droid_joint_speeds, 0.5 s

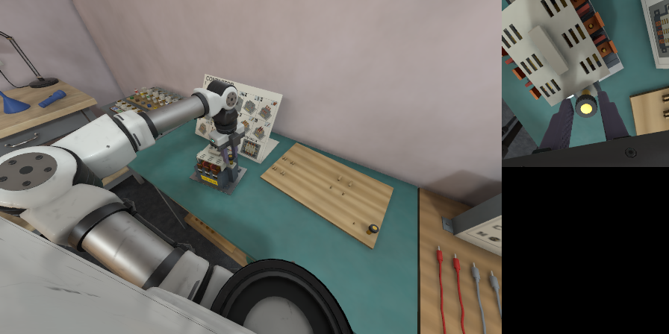R joints -89 109 86 108 70 87 -86, 634 246 134, 0 -1 -100, 91 -41 0, 32. Torso joints 611. Base. Head 20 47. Camera 245 27 552, 64 23 -73, 34 -94 0

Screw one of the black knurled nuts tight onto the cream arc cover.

[0.00, 0.03, 0.02, -0.01, -0.03, -0.02, -2.16, 0.71, -0.001, 0.000, 0.000, 0.000, 0.00, 0.00]
